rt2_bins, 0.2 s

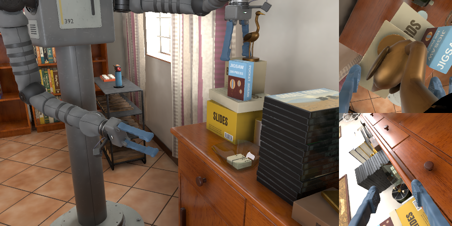R 568 -33 751, 95 28 -11, -22 40 -89, 60. L 637 304 1005, 0 0 -100, 9 -100 0, 124. Camera 1259 -556 1138, -71 63 -31, 66 75 -2

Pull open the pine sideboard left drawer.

0 151 150 100 106 154 150 132 128 128 128 128 128 128 0
